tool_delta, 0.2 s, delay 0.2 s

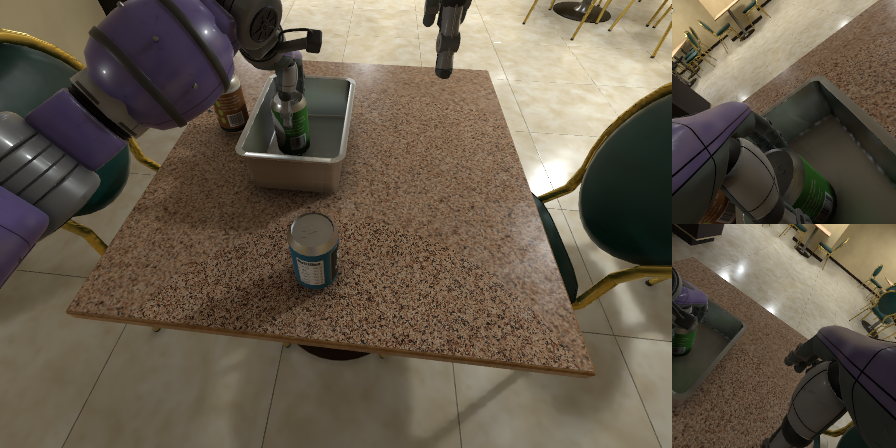R 109 142 350, 0 100 0, 11 0 99, 96, tips 15 -12 123, 21 106 124, 4 106 125, -13 107 122. L -80 328 513, 0 100 0, -11 0 -99, 73, tips 15 -2 125, 21 -89 126, 4 -92 126, -13 -88 122. Camera 428, 0 80 59, 100 0 0

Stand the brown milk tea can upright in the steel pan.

R500500500 L499500481500500500517t500508500i500488500m500492500r500488500
